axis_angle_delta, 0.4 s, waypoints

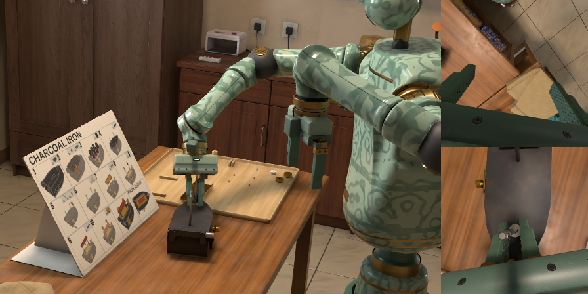R 533 -18 867, -6 48 -87, 99 17 2, 16. L 314 363 1117, 0 -1 -100, -30 96 -1, 110. Base. Camera 499 1715 1635, -1 -94 -33, -100 -1 6

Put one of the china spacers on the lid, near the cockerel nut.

right position: 0.0 0.0 0.3; rotation: 0.12 -0.29 0.95 0.6; gripper: 2.9
left position: 0.0 0.0 0.0; rotation: 0.31 0.11 -0.94 0.4
base: 0.0 0.0 0.0
